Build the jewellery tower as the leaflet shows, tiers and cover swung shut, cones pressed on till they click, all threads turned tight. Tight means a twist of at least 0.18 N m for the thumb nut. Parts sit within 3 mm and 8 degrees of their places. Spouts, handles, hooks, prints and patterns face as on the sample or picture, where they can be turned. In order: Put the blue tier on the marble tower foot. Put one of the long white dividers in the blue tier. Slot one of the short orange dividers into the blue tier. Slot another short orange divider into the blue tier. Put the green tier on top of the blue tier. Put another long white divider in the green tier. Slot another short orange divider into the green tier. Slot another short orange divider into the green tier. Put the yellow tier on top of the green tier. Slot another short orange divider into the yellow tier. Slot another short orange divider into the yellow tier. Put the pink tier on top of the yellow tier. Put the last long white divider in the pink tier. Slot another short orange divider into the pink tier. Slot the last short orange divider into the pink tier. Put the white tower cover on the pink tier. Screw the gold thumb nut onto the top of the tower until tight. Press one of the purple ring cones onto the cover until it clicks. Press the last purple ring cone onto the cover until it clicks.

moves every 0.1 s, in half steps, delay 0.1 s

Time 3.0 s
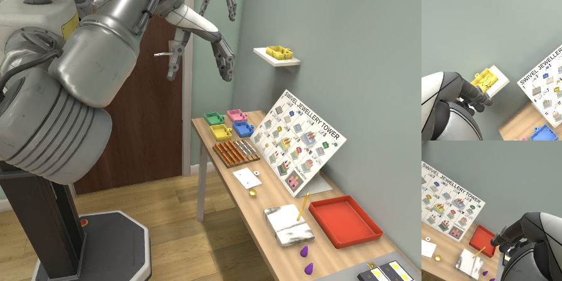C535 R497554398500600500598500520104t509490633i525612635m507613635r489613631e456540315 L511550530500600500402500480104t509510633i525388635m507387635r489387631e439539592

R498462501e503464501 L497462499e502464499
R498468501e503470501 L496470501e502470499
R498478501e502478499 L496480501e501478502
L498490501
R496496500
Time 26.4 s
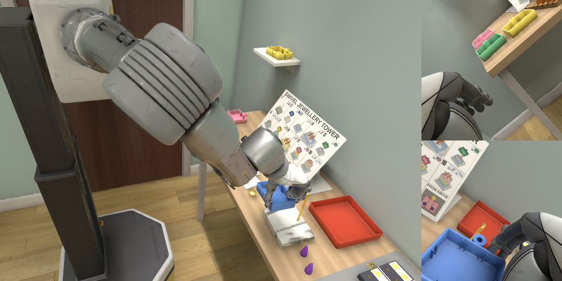C535 R558635381500600502596500526069t511507634i526592635m507592635r489547560e488529322 L436675547511599509405513473104t509510633i525388635m507387635r489387631e330612500

Rt502524498
Rt502524498
Rt502524498
R496496506t502524498m500488499
R496496506502500499500t502524498
Rt502524498
Rt502524498m499488498
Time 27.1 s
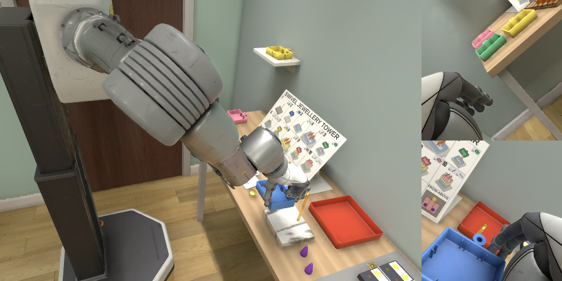C535 R558635381500600502597499526069t511507634i526592635m507592635r489547560e488529322 L436675547511599509405513473104t509510633i525388635m507387635r489387631e330612500

Rt502524498
R501496502t502524498
R515496505501500502500t502524498
R532494509504500505500t502524498
R536494509505500507500t502524498
R536494509504500505500t502524498
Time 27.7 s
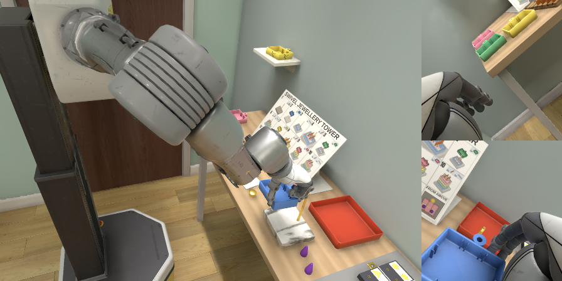C535 R561635382498600504596501526069t511507634i526592635m507592635r489547560e490529324 L435675547511599509405513473104t509510633i525388635m507387635r489387631e330612500

R533494508503500503500t502524498
R531494507503500503500t502524498
R527496509503500503500t502524498
R525498509503500503500t502524498e524496518
R524498506501500504500t502524498
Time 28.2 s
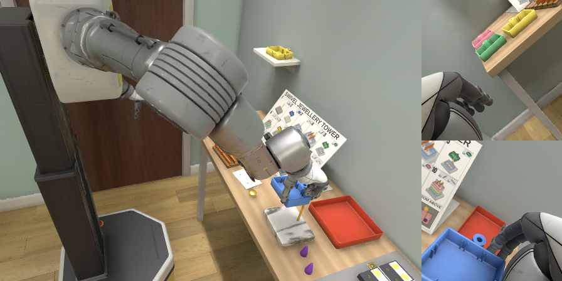C535 R570634384494600507596504527069t511507634i526592635m507592635r489547560e496530327 L436675547511599509405513473104t509510633i525388635m507387635r489387631e330612500

R524498506501500504500t502524498
R515504505t502524498
R503514503t502524498
R498520501t502524498
R497524499t502524498
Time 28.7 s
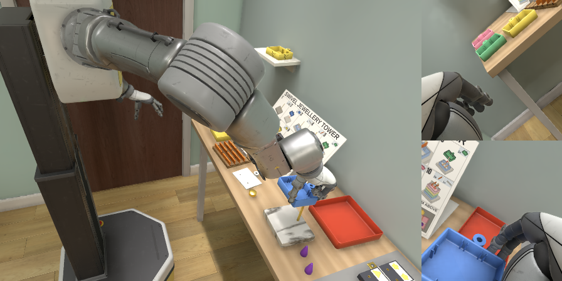C535 R575636385491599509596507527069t511507634i526592635m507592635r489547560e501530331 L436675547511599509405513473104t509510633i525388635m507387635r489387631e329612500

R496538501502500499500t502524498
R496554501t502524498
R498562501t502524498
R498566501t503524498
R498564501t503524498
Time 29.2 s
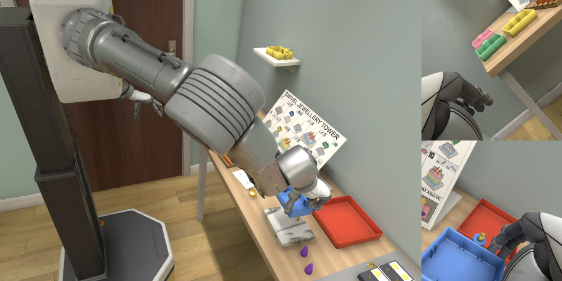C535 R575649385491599509596506527069t511507634i526592635m507591635r489547560e503540331 L435675547511599509405513473104t509510633i525388635m507387635r489387631e329612500

R496564501t503524498
R496558501t503524498
R496552501t503524498
R496538501t503524498
R498524501t503524498
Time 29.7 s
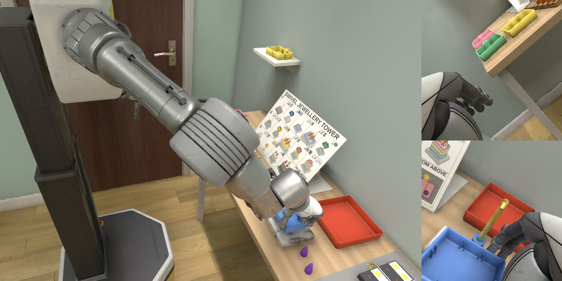C535 R575666385491599510596506527069t511507634i526592635m507591635r489547560e504556333 L436675547511599509405513473104t509510633i525388635m507387635r489387631e329612500

R498510501t503524498
Rt503524498
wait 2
R498498501t501513500i499494500m500493499
Rt500501500i500499500m500499500
Rt500499500i500501500m500501500
